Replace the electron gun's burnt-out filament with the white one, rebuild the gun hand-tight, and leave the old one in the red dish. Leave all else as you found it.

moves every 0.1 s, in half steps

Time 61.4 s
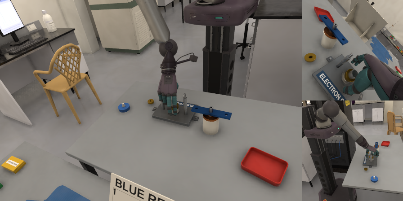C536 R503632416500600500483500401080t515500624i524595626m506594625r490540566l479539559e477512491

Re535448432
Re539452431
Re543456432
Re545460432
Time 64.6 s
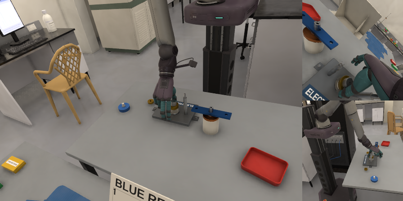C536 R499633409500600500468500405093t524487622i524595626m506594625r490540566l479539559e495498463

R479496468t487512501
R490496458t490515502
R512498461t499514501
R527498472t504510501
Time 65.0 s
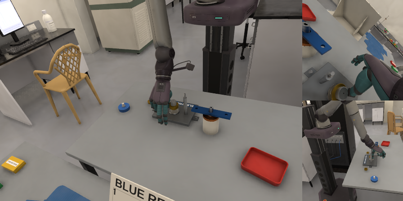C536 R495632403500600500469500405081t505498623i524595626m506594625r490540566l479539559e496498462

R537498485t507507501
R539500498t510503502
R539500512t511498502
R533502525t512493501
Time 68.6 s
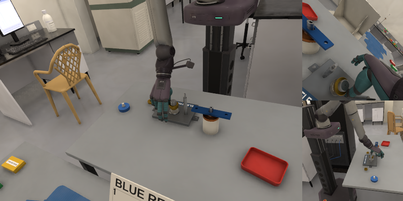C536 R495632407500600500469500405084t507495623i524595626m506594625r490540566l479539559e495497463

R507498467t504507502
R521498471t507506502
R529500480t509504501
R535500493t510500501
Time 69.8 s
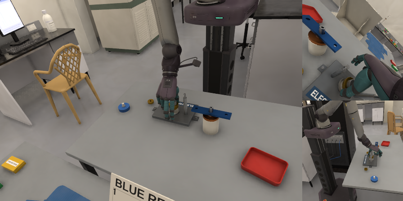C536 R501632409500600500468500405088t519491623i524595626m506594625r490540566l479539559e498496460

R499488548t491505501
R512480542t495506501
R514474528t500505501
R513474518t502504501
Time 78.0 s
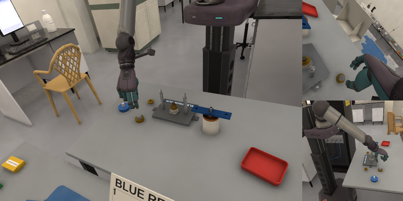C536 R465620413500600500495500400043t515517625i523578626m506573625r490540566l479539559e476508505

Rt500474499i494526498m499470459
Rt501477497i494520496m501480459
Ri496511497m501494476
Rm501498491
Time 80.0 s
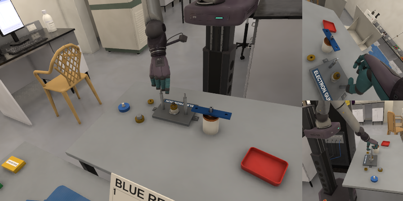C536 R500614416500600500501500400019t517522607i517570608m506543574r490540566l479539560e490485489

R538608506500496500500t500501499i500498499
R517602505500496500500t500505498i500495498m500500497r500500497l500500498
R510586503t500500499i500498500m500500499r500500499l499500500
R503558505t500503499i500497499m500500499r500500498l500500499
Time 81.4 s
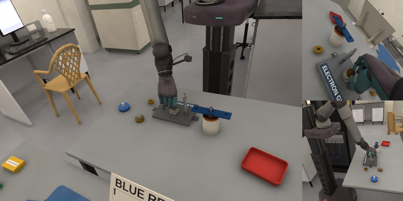C536 R503634417500600500504500400009t518529606i518564608m506543574r490540566l478539559e485502477

Ri500495500
Rt500502500i501495500
Rt500503500i500499500
Rt500501499i500499499m500500499
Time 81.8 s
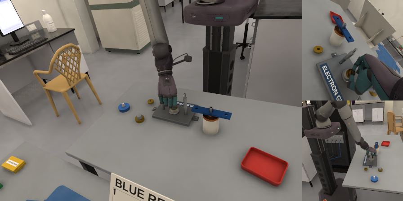C536 R503634417499600500504500400006t518531607i518561608m506543574r490540566l478539559e486502477

Rt500502498i500497498m500500497r500500498l501500498
R502498502t500503498i501495497r500500497
R502492502m500500497l501500497
R502482502t501505499i501494498m500500497r500500497
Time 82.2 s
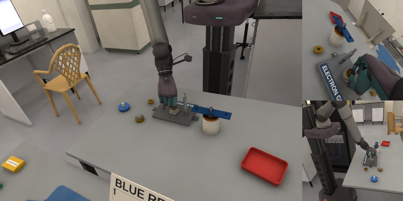C536 R503634417499600500504500400005t518532606i518560607m506544571r490540563l479539557e486502477

R500460502m500500497r500500497l501500498
R502440502i501493498m500500497l500500498
R505412505t500505497m500500497r500500497l500500498
R517394509m500500497l500500498
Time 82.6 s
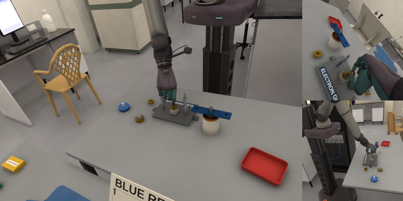C536 R503623417499600500504500400005t518532607i518560608m506544567r490540560l479539554e488494480

R540396518i501493496m500500497r500501497l500501498
R564418530m500500497l500501498
R585466539m500501498
R597512543m500501498r500501499l500501499
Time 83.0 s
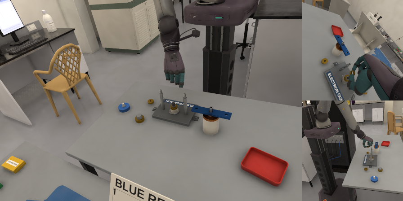C536 R512611421499600500504500400005t518532606i518560608m506544564r490541557l479540552e497479482

R599550543
R595568543
R583584541r499501499l500501499
R571596537
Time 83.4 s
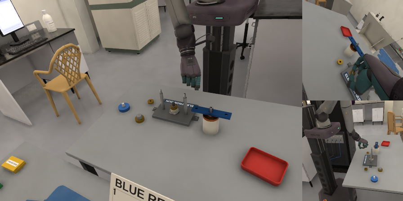C536 R529623428500600500504500400005t518532606i518560608m506545563r490542556l478542551e500486467

R556606529
R541610520
R526600514
R513582510
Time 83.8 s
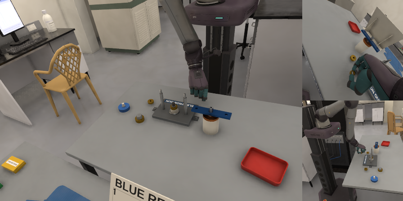C536 R536641431500600500504500400005t518532606i518560608m506545563r490542556l478542551e498506454

R505554505
R502530502
R500512502
R500504502
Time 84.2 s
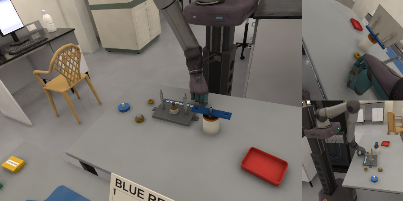C536 R536647431499600500504500400005t518532606i518560608m506545563r490542556l478542551e498515452

hold
Rt499504498i501494497r500501500
Rt500504498i502493497
Rt500505498
Rt500502499i500496498
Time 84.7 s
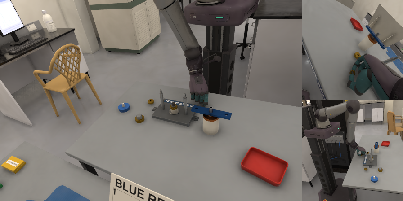C536 R536647431499600500504500400005t518532606i519560608m506545563r490543556l478542551e498515452

R500498502t501500500i499500500r500499500
Rt500498500i499502500
Rt500495501i500504500
R500490502t499489499i499511499m500499503r500499502l500499501
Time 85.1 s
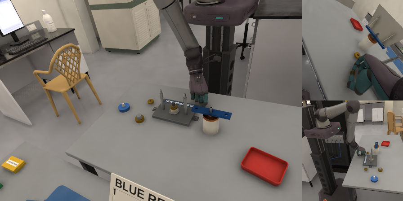C536 R536647431499600500504500400009t518530607i518563608m506545563r490542556l478542551e498514452

R500478502t499490499i499511499m500499506l501497503
R496456499498502500500t499495500i499507500m500500507r500499506l500499504
R490432497m500500506r500499504l500499503
R477412492496500499500m500500505l500501504
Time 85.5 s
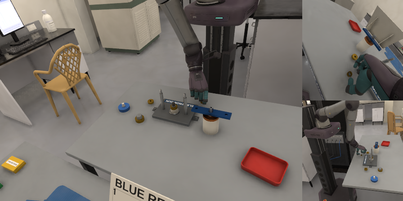C536 R536641431500600499503499400022t517521607i517573608m506544570r490540561l478540555e498508454

R460396484496500499500m500500504r500500502l501499504
R441392475496500499500r500500502l501499504
R426396468496500499500r500500502
R415404463r500500502
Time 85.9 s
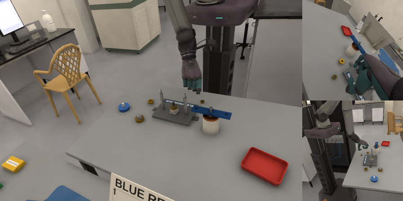C536 R527623427500600497503497400022t517521607i517573608m506544574r490540564l479539559e499488465

R405412459496500499500r500500502
R399438456r500500502
R399478458496500499500
R412530464
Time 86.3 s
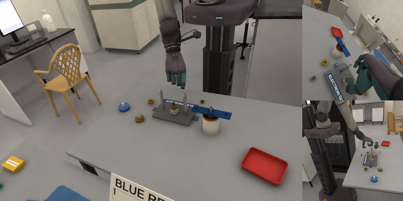C536 R513612421500600496504496400022t517521607i517573608m506544574r490540566l479539559e496480481

R439580477496500499500
R468604487
R488602496496502499500
R498578500
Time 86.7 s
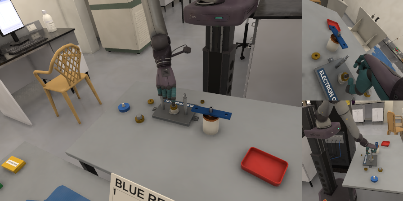C536 R503627416501600494503494400022t517521607i517573608m506544574r490540566l479539559e486496480

R502552502
R502528502e491530493
hold
hold
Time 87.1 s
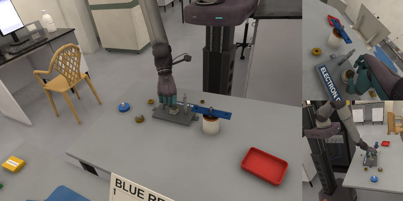C536 R503634416501600493503493400022t517521607i517573608m506544574r490540566l479539559e484503478

R502500502
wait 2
R504500503500498500500t500505500i500495500
R504502503500498502500
Ri501495500
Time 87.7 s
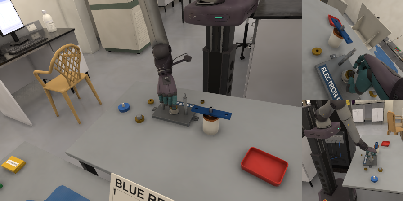C536 R503634416501600493503493400018t517524607i517570608m506544574r490540566l479539559e484503478

Ri501495500
Ri501495500
Rt500502500i500495500
Rt500503500i500495500
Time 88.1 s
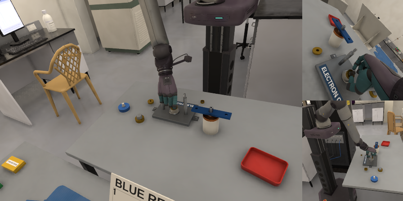C536 R503634416500600493504493400012t517527607i518564608m506544574r490540566l479539559e485503478

Rt501504500i501495500
Rt501504500i501494500
Rt501504500i501494500
Rt500503500i500495500
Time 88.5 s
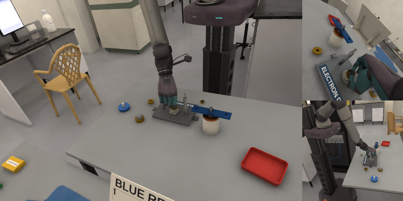C536 R503634416500600493504493400004t518531607i519558608m506544574r490540566l479539559e485503478

Ri500499499
Rt500501498i500498498
R500498502t500503497i501495497m500500497r500500497l500500498
R502492502t500504497i501494497l501500497
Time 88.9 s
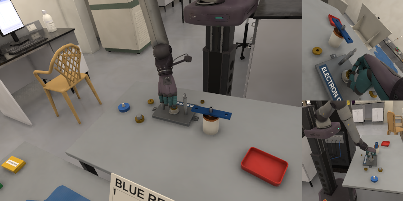C536 R503634416500600493504493400002t518533606i519556608m506544573r490540565l479539559e485503478

R502482502t500505498i501493497m500500497r500500497
R502460500500498500500t500504498i501494497m500500497r500500497l501501497
R502440498t500501499i501495498m500500497r500500497
R507412493500496500500i501496498m500500497r500500497l500500498
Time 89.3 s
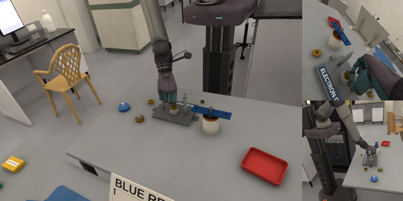C536 R503629416500600493504493400001t518533607i519556608m507544569r490540561l479540555e486498480

R517394484500496500500m500500497r500501498l500501498
R531394466500494500500
R546408448
R563442429500494498500
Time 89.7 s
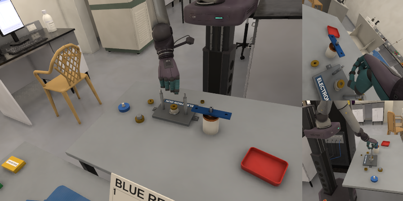C536 R506614413500600493507493400002t518533606i519556608m507544566r490541559l479541553e492485482

R575474416
R581502409500494500500
R583516407
R583522407500496500500
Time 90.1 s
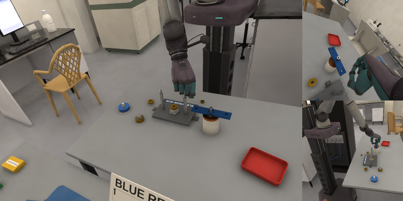C536 R520610396501600494510494401001t518533606i519556608m507544566r490541559l479541553e503483467

R583524407498496500500
R583524409498496500500
R581524409498494502500
R581524409t500502499i500495498r500501500
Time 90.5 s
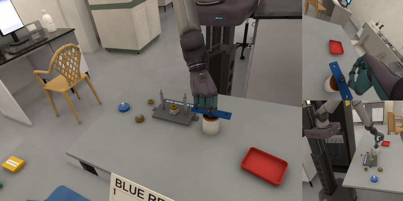C536 R533615380501600493512493401001t518533606i519556608m507544566r490541559l479541553e515487451

R581524409500494500500i501495497r500501499
R583524409500496500500t500503498i501494497m500500499l500500499
R581524409500496500500m500501498r499501498
R581524409498496500500t500504497i501493496l500501498
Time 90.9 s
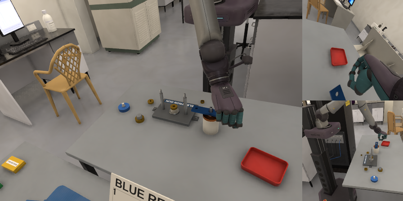C536 R545619366501600494515494401001t518533607i519556609m507544565r490542558l479541553e528494439

R581528409498496500500t501505497m500501498r500501498
R578538413498496500500i502492495
R571550420500496502500r500501499
R556560438500496502500t500505497
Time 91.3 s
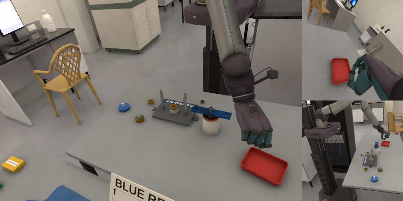C536 R559624350502600494517493402002t518533607i519556608m507545563r490543556l478542551e540505430

R539562459498494502500
R519552481498496500500
R509538493498496500500
R502520498t500503498i500494496
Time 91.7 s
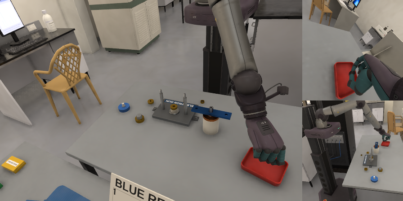C536 R565635343501600494520494402002t518533607i520555608m507545563r490543556l478542551e543516426

Rt500501499i500496498m500499501r500500501
R500500502m500499502r500499502l500499501
Rm500499503l500499502
Rr500499502
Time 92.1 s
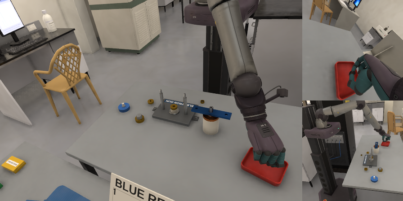C536 R565636342501600493521493402001t518533607i519556609m507544565r490542558l478541552e543517426

hold
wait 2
R497496504
Ri501495497
hold
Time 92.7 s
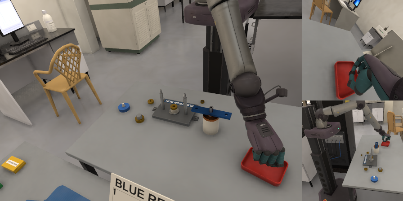C536 R565636343501600493521493402001t518533607i519556608m507544566r490542559l478541553e543517426

hold
Ri500495497
hold
hold
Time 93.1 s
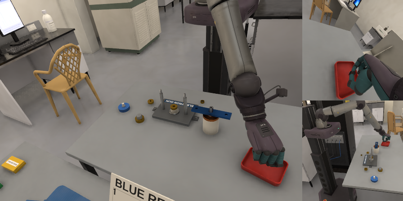C536 R565636343501600493521493402001t518533607i519556608m507544566r490542559l478541553e543517426

R500510502
R500522502
R501530504
R500528502
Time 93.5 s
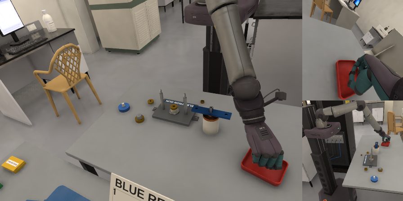C536 R565640343501600493521493402001t518533607i519556608m507544566r490542559l478541553e543520426

R499520504498500498500
R500512502
hold
R500502502
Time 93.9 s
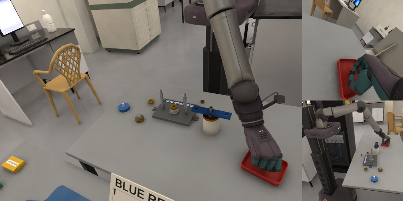C536 R565642342502600493521493402001t518533607i519556608m507544566r490542559l478541553e542523425

hold
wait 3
R499500504
hold
hold
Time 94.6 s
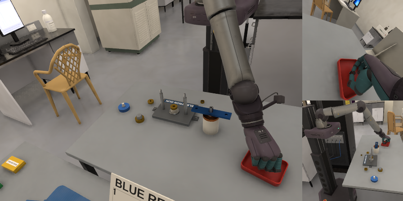C536 R565642342502600493521493402001t518533607i519556608m507544566r490542559l478541553e542523425

R499498504t500501500i501498499
Rt500500501i500499500
R500496502t500498500i500502500
R498494502t500495500i499504500
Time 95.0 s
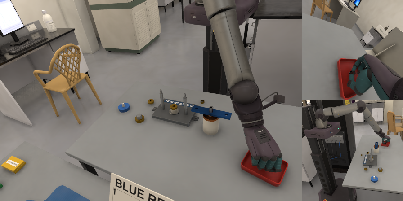C536 R565642343502600493521493402003t518532607i519556609m507544566r490542559l478541553e542523425

R498482502t499490499i498513499m500500502r500500502l500500501
R497466504500502500500t499489499i498515499m500499505r500500503l501499504
R497440506t499494499i499511499m500500506r500501503
R492418511500504500500t499499500i499504500m500500505r500500502l500500503
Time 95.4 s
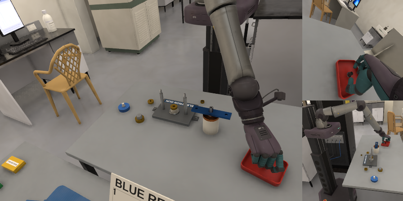C536 R565638343502600493520493402021t517521606i517571607m507543571r490542562l479540556e542519426

R479398519r500500502l500500502
R461390532500504500500m500500502
R436406551500504500500r500500502
R415432566r500499501l500500501
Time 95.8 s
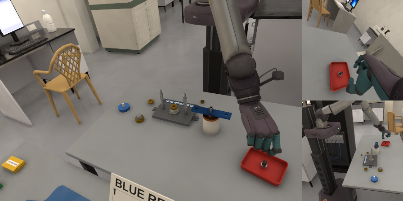C536 R559621347502600492518492402020t516522606i517572608m507544574r490542564l478540558e539502431

R399468578502504500500r500499501
R392492583r500499501
R392508585500504500500l501499501
R392512587r500499501
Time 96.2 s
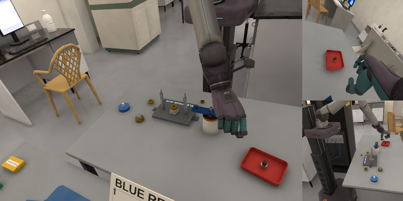C536 R542618360501600493516493402020t516523606i517572608m507544574r490541565l478540559e522496440

R390512586500504500500
R390512586
R390512584500504500500
R390514586
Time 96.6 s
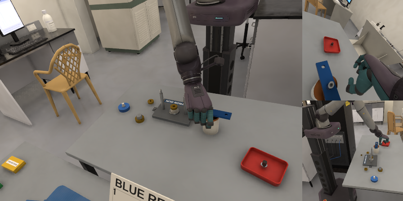C536 R524620374501600493514493401020t516523606i517572608m507544574r490540566l479539560e505497453

R390512586500504500500
R390512586
R390512584500504498500
R390512584500504500500
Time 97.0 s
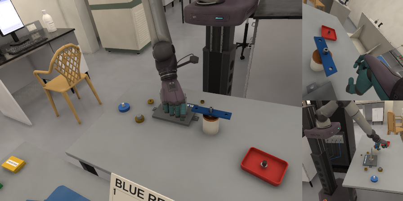C536 R505622389501600493512493401020t516523606i517572608m507544574r490540566l479539560e488502471

R390514586500504500500
R392512585500504500500
R392514585
R390512584500504500500
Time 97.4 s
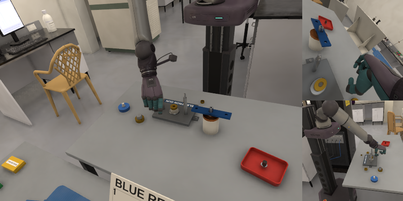C536 R487625403501600493510493401020t516523606i517572608m507544574r490540566l479539560e477512495

R390512584500504500500
R390512584500504500500
R392514585500504500500
R392514585500504500500
